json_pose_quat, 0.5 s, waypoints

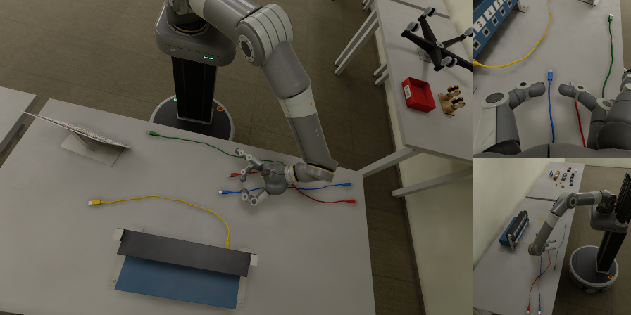R 565 291 85, 12 -73 -68, -98 -18 2, 22, tips 0 -24 158, 30 124 157, 0 22 160, -30 123 159. Base. Camera 801 163 820, -42 12 -90, -11 98 18
{"arm": {"position": [0.565, 0.291, 0.085], "rotation": [0.264, 0.705, -0.586, 0.302], "gripper": 0.022, "thumb": [0.000, -0.024, 0.158], "index": [0.030, 0.124, 0.157], "middle": [0.000, 0.022, 0.160], "ring": [-0.030, 0.123, 0.159]}, "base": [0.000, 0.000, 0.000]}

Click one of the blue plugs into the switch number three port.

{"arm": {"position": [0.571, 0.250, 0.028], "rotation": [0.293, 0.711, -0.577, 0.276], "gripper": 0.023, "index": [0.030, 0.125, 0.156], "ring": [-0.030, 0.125, 0.157]}}
